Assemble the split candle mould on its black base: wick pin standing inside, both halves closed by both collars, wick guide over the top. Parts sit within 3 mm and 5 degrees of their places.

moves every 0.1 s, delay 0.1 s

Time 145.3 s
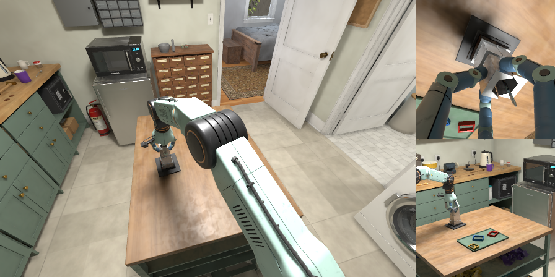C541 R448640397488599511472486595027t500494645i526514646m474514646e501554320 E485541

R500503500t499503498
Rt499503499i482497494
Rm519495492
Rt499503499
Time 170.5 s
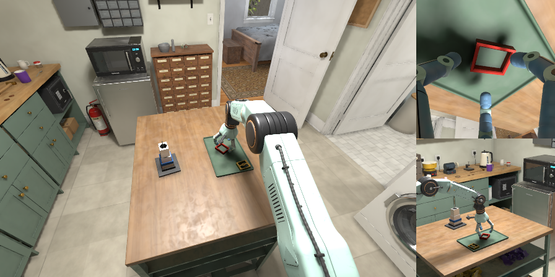C541 R524659428493599513448485584072t500456647i538522646m462522646e536564338 E485541

R503510496490486493500
R501507499496493496500
hold
R500499500500500499500
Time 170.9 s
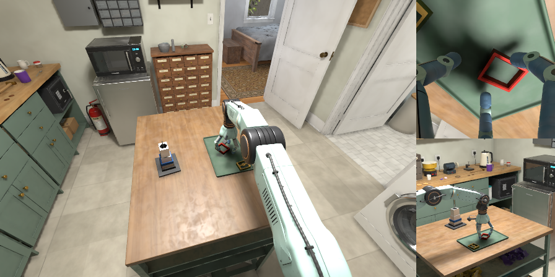C541 R525662426500600500433500574072t500456647i538522646m462522646e535579341 E485541

hold
hold
R500507500
R500513500500499500500
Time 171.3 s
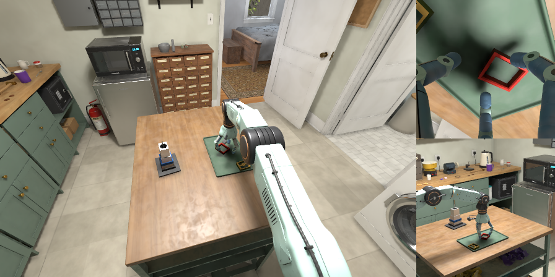C541 R525662426500600500433500574072t500456647i538522646m462522646e535579342 E485541

R500515500
R500513500
R500508500
hold
